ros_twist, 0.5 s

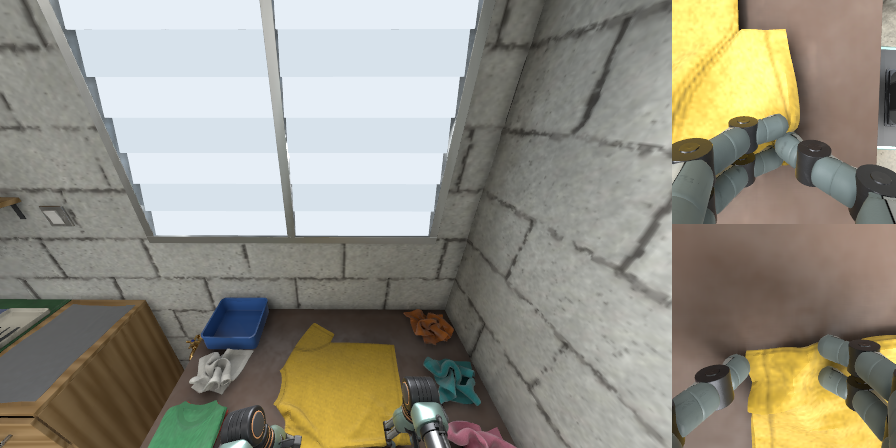R 427 -194 20, -3 5 -100, 0 100 5, 45, tips 0 -31 146, 12 30 147, -12 31 147. L 366 115 37, -1 -37 -93, -100 0 1, 0, tips 0 3 141, 12 -6 145, -12 -7 145. Base. Head 0 28. Camera 144 0 880, 88 0 -47, 0 -100 0

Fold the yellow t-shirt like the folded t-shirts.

right_twist: {linear: {x: 0.001, y: -0.001, z: 0.036}, angular: {x: -0.04, y: -0.05, z: -0.49}}
right_gripper: {position: 0.006}
right_thumb: {thumb_x: 0.000, thumb_y: 0.055, thumb_z: -0.019}
right_index: {index_x: 0.000, index_y: -0.042, index_z: -0.012}
right_middle: {middle_x: 0.000, middle_y: -0.043, middle_z: -0.012}
left_twist: {linear: {x: 0.000, y: 0.000, z: 0.000}, angular: {x: 0.00, y: 0.00, z: 0.00}}
left_gripper: {position: 0.000}
left_thumb: {thumb_x: 0.000, thumb_y: 0.000, thumb_z: 0.000}
left_index: {index_x: 0.000, index_y: 0.000, index_z: 0.000}
left_middle: {middle_x: 0.000, middle_y: 0.000, middle_z: 0.000}
cmd_vel: {linear: {x: 0.000, y: 0.000}, angular: {z: 0.000}}
head: {pan: 0.00, tilt: 0.00}
